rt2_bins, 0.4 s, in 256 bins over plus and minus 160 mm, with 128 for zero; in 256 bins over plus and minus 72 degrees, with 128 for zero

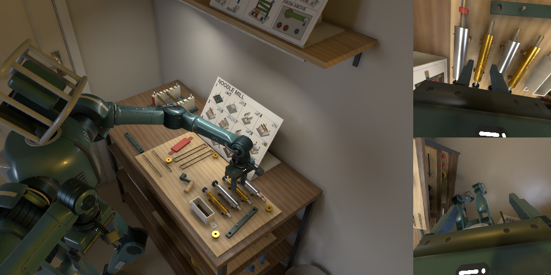R 281 -266 1114, -1 0 -100, -26 -97 0, 110. L 611 209 865, 0 0 -100, -71 -71 0, 36. Base. Camera 610 -654 1854, -11 75 -65, 99 14 0

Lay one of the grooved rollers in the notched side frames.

0 128 128 128 128 128 128 0 128 129 118 128 128 128 171 128 128 128
